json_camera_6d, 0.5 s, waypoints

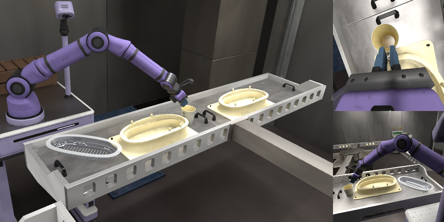R 98 -48 1889, 46 59 67, 53 42 -73, 11. Camera 1850, 7 -89 -45
{"arm": {"position": [0.098, -0.048, 1.889], "rotation": [0.712, -0.692, 0.119, 0.533, 0.422, -0.734], "gripper": 0.011}}

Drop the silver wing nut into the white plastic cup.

{"arm": {"position": [0.122, -0.050, 1.916], "rotation": [0.739, -0.668, 0.085, 0.472, 0.423, -0.773], "gripper": 0.000}}
